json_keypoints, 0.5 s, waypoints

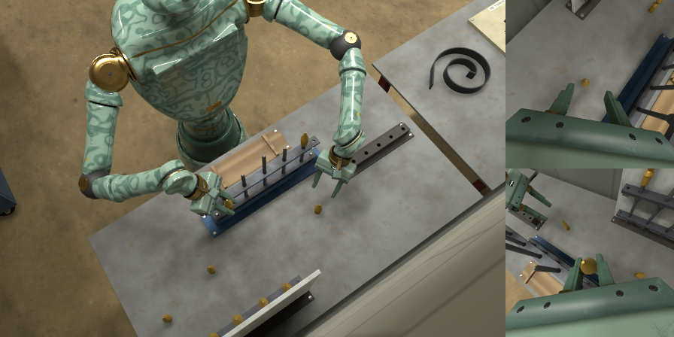R 514 -152 240, 47 44 -76, 69 -73 0, 24. L 598 132 132, 22 -45 -87, -90 -43 0, 56. Base. Camera 868 -253 1394, -33 17 -93, 55 83 -4
{"right": {"points": [457.4, -205.1, 331.6, 498.7, -136.1, 239.9, 528.6, -167.6, 239.9]}, "left": {"points": [571.9, 185.8, 236.3, 563.9, 115.3, 132.5, 631.9, 148.1, 132.4]}, "base": [0.0, 0.0, 0.000]}

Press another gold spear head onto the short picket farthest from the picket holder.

{"right": {"points": [411.9, -204.6, 334.7, 453.6, -138.7, 243.0, 468.9, -151.6, 242.8]}, "left": {"points": [578.9, 182.9, 188.4, 571.5, 112.2, 84.5, 639.2, 145.7, 84.4]}}
